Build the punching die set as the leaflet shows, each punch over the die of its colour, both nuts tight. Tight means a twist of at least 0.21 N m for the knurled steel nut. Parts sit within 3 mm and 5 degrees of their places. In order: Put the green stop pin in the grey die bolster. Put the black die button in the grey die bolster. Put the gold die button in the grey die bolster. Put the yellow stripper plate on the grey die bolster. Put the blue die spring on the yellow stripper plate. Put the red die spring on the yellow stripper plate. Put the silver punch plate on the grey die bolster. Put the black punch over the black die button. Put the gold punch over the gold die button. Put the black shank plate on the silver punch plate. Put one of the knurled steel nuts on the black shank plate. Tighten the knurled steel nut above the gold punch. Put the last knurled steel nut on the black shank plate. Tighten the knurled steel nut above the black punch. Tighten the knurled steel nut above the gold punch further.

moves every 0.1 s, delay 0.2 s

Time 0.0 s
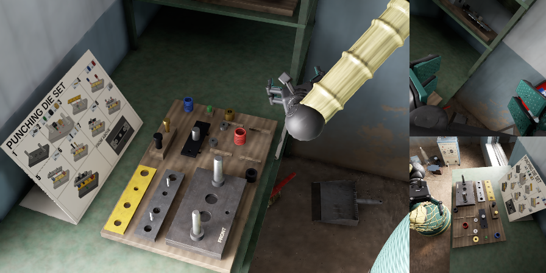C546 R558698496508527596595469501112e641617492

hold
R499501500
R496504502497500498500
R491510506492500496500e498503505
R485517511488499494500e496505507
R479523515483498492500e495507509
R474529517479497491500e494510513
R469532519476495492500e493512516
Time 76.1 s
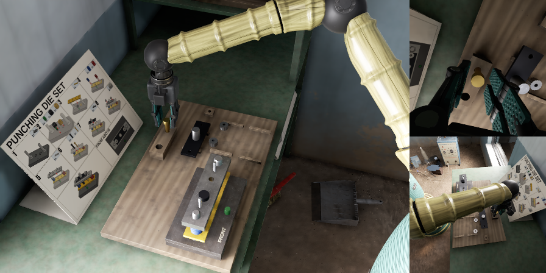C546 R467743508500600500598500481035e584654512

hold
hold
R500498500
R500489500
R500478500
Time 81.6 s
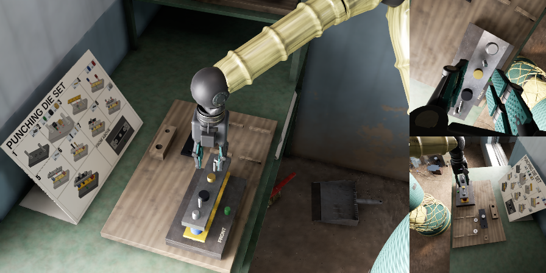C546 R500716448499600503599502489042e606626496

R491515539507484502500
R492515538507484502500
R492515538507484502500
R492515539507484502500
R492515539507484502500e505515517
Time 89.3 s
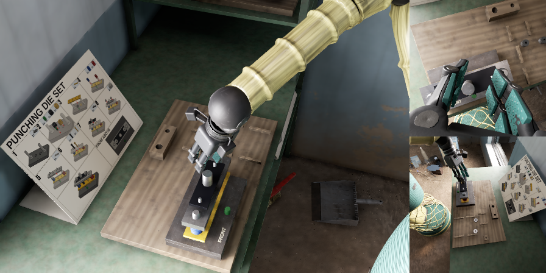C546 R498711442479594526581502559042e606622490

R506515537495518499500
R506515536495518499500e508511518
R506515537495518499500e508512518
R506515537495518500500e509511516
R506514536495518500500e509511516
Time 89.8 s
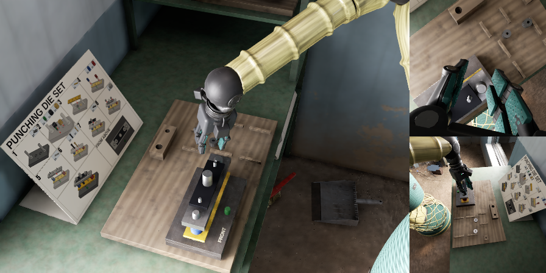C546 R501719463488597522596505529042e612627499

R506514536495517499500e509512516
R506515536495517499500e508512515
R506516536495518500500e509512515
R506515536496518500500e509512514
R506515536496518499500
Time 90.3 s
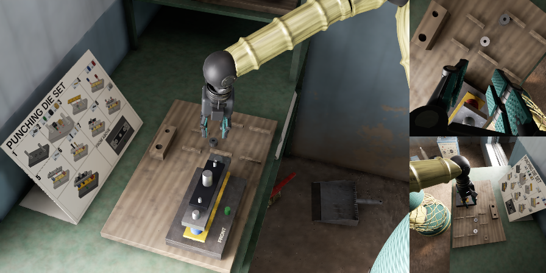C546 R504728483495599514600506495042e617634508

R506514536495518499500
R506515536495517500500
R506516536495517500500e508515515
R505523534495517499500e504517516
R504530530496515499500e501517514
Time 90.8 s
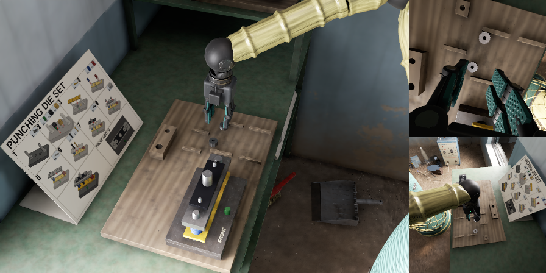C546 R508737505499600505591503458042e623642518

R503530519498509500500
R501525508499504500500
R500513501
hold
hold
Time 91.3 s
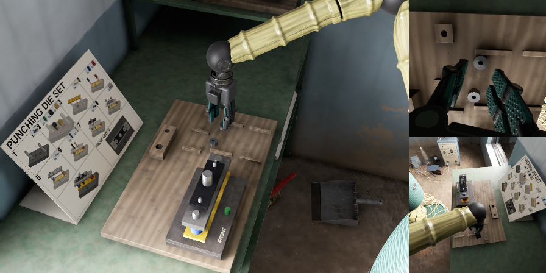C546 R509750515501600500583499444042e622649523

hold
R500509499
R501519499
R501521500
R500516500
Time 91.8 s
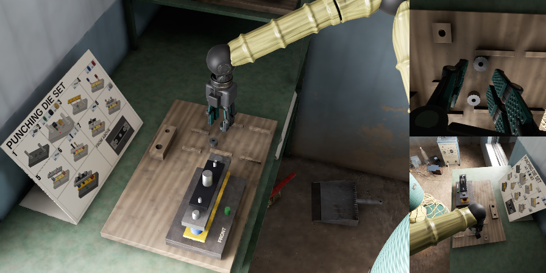C546 R509753515501600500583499445042e621649523

R500508499
Re501503502
hold
R500500500500500500473
hold
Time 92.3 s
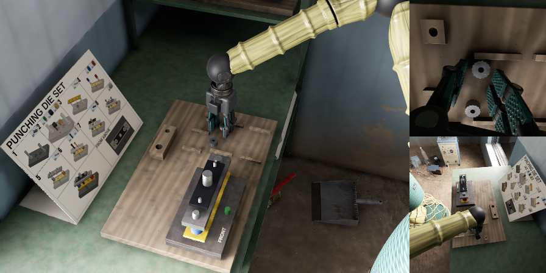C546 R509759515501600500583500445042e619651524

hold
hold
hold
hold
R500492499
R500479499
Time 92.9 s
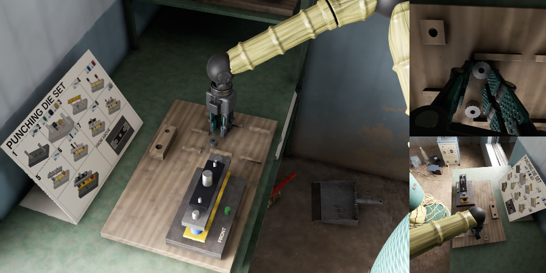C546 R509759515501600500583499445027e619651524

R499467494
R499459486501499500500e508486492
R497461474501497500500
R496469462500495500500
R495477454500495499500
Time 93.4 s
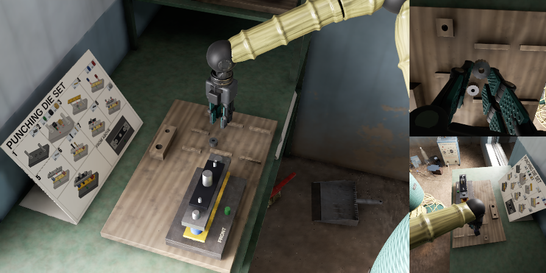C546 R509744511500600501584500446027e622647521

R494478451500495500500e491484484
R495478451499495500500e491486485
R496479452499495500500e490486484
R494479453499495500500
R494478452499495500500
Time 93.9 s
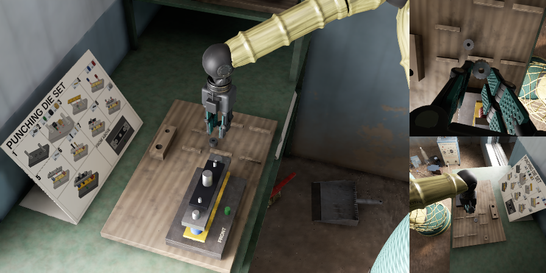C546 R506731486500600501589500454027e619637513

R495478451499495500500
R495478452500495500500e487486480
R494479453500494500500e486488481
R494481453499495500500e486488480
R496491461499496500500e487492483
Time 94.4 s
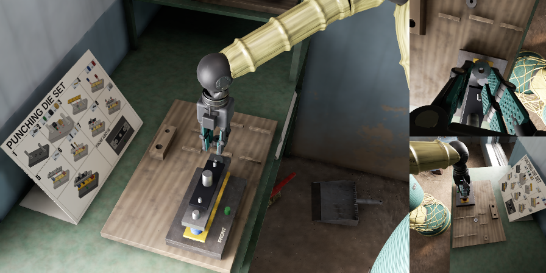C546 R503720459500600501593500463027e612628501

R498507476e488498491
R499513490499499500500
R499507498
hold
hold
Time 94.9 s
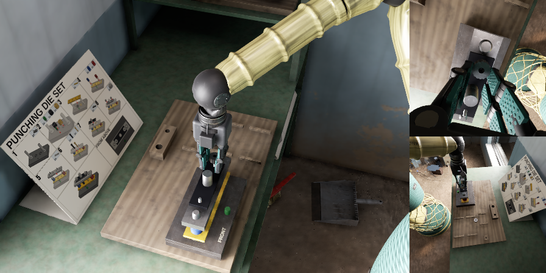C546 R502720445500600500595500468027e606625494

hold
hold
R500500500
R500500500
hold
hold
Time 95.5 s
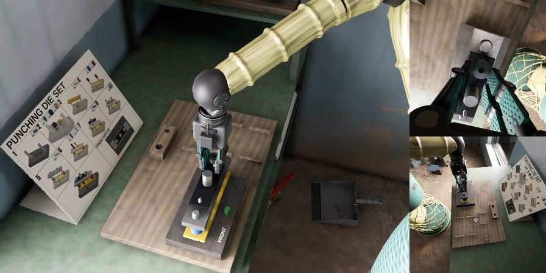C546 R502720445500600500595500468027e606625495

R500503500
R501505500
R501506500
R500504500
R500504500
R500504500
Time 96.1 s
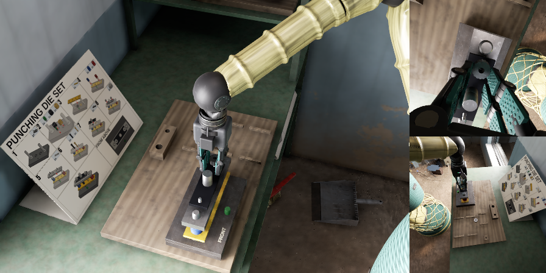C546 R502722445500600500595500468027e606625495

R500505500
R500504500
R500502500
R500501500
hold
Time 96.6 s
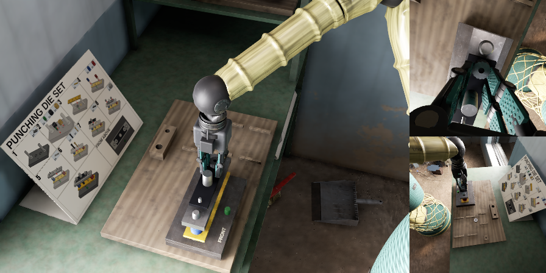C546 R502724445500600500595500468027e605626495

hold
hold
R500500500500500500510
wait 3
R500500500500500500497
R501500504
R503500509
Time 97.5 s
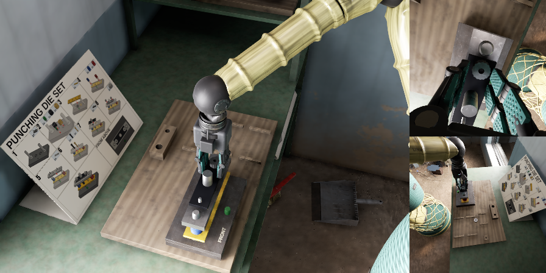C546 R502724446500600500595500468037e605626495

R504499510
R503499508500496500500
R501500504501479500500
R500500501501460500500e497522524
R500500500500452500500
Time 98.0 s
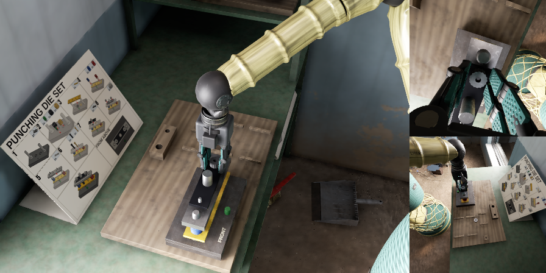C546 R503724449500600500595500470034e607627497

R500501501500450500500
R500500500500450500500
R500500499500450500500e493525521
R499500500500450500500
R500501500500450499500
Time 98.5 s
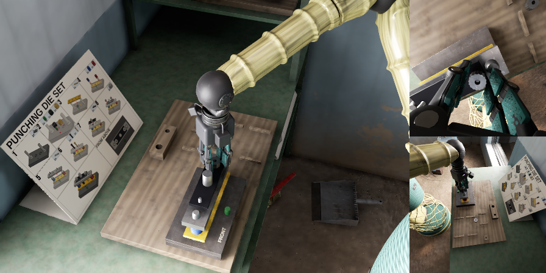C546 R503724450500600500585500553034e605639510

R500500499500450499500e494522515
R500499499500450500500
R500500500500450500500
R500500500500453500479e494519511
R500500499500473500500
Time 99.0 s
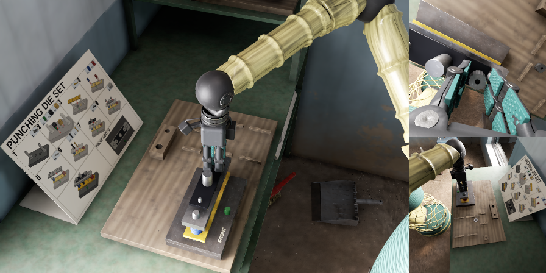C546 R503724450500600500506500600034e602651519

R500501500500497500500
R499501500500522500500
R499501500500540500500
R499501500500549500500e505482489
R499501500500551500500
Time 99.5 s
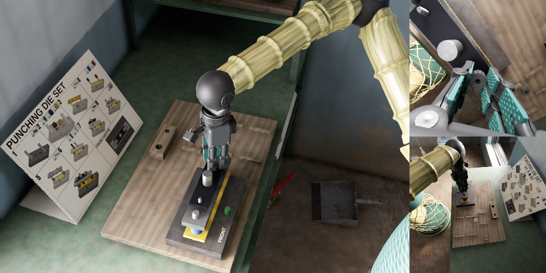C546 R503724450500600500477500597024e601654521

R499501500500551500500
R499501500500552500500e505479485
R499501500500552500500
R499501500500551500500
R499501500500551500500e505477479
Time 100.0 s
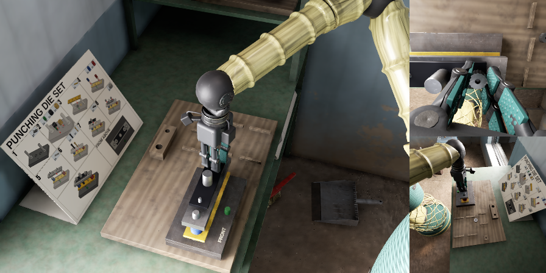C546 R503724450500600500565500576024e604644513

R499501500501551500500
R499501500501551500500e505476475
R499501500500551500500
R499501500500551500500
R500501500501551500500
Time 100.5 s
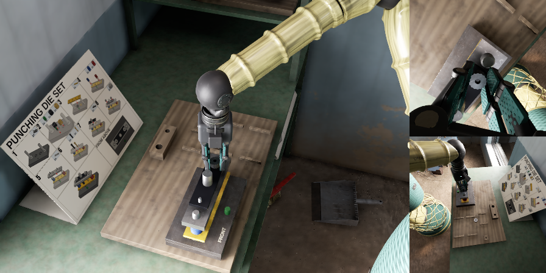C546 R503724450500600500599500490024e607631502

R500501500501551500500e501474465
R499501500501551499500
R499502500500551499500
R500501500501551500500
R500501500501550500500e499479454
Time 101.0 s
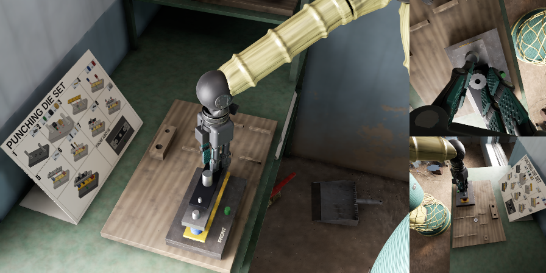C546 R503724450500600500548500412024e608617484

R500501500501550499500
R500501500501551499500
R500501500501551500500
R500501500501551500500e493488449
R500501500501551499500
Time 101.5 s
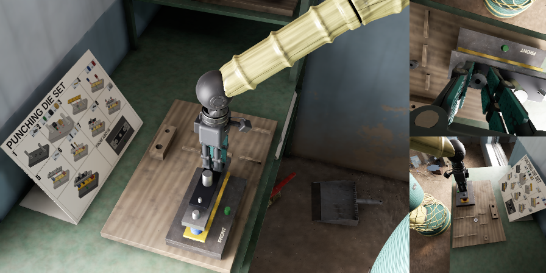C546 R503724450500600500455500411024e607606459

R500501500500550499500
R500501500501550500500
R500501500501551499500
R500501500501551499500e486502446
R500501500501550499500
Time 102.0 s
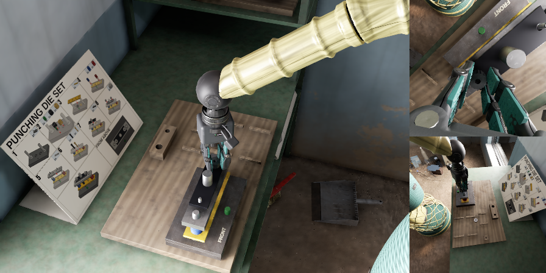C546 R503724450500600499401500486024e603601431

R500501501501550499500
R500501501501548499500e488507463
R500501500501545499500e495504485
R500501501500531500500e499501498
R500501501500513500500
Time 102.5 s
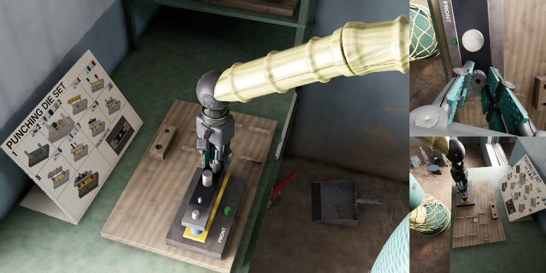C546 R503725450500600500431500572024e596604406

hold
hold
R500501500500497500510e502498509
R500501500500493500500e506496520
R500501501500482500500e510494534
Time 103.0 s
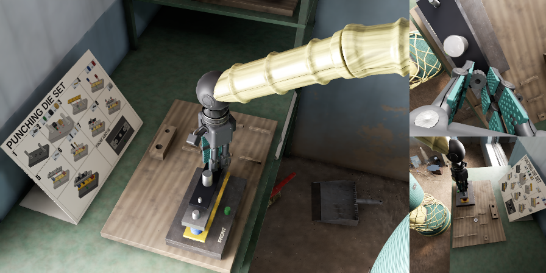C546 R503725450500600500454500589024e597604406

R500499500500471500500
R500499499500466500500e510496538
R500500499500459500500
R500500500500451500500e511500552
R500500500500447500500
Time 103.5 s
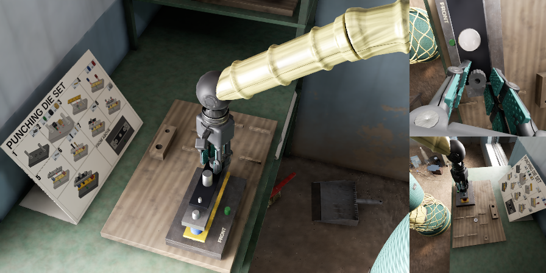C546 R503725450500600500424500565034e601601421

R500500500500446500500e510506556
R500500499500446500500
R500500499500447500500e507513556
R500500500500447500500
R500500500500446500500
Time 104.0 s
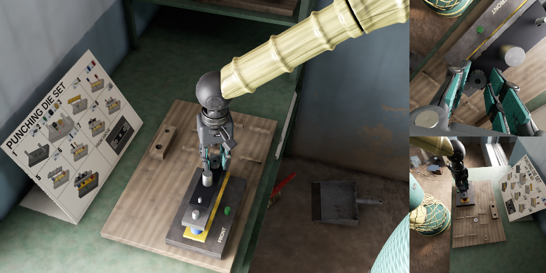C546 R503725450500600500404500472034e606604450

R500500499500446500500e502521551
R500500499500447500500
R500500500500447500500e499525547
R500500500500446499500
R499500500500446500500
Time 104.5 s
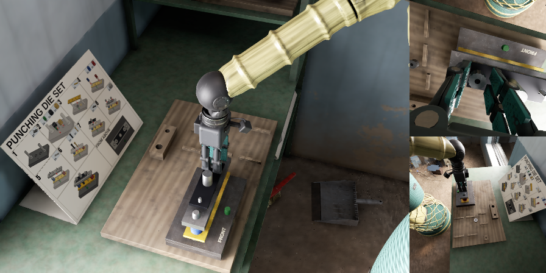C546 R503725450500600501474501404034e608614478

R499501499500446500500e496528537
R500500499500446500500
R500500500500446500500e495529532
R500500500500447500500
R500500500500447499500
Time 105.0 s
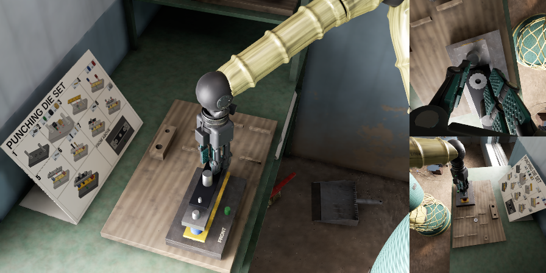C546 R503725450500600501569500428034e607628499

R500500499500446499500e494527523
R500500499500446500500
R500501500500446500500
R500500499500446500500e493524518
R500500499500446500500
